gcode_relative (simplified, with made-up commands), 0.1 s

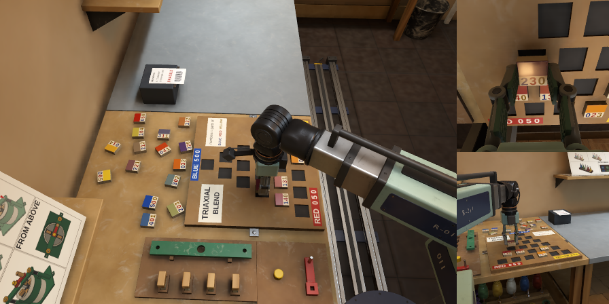R 518 -287 55, 0 0 -100, 0 -100 0, 35. Base. Camera 595 210 842, 2 -60 -80, -100 -3 0

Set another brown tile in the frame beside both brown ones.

G91 G1 X-1.0 Y0.1 Z-8.1 A0.0 B0.0 C0.0 S26.1
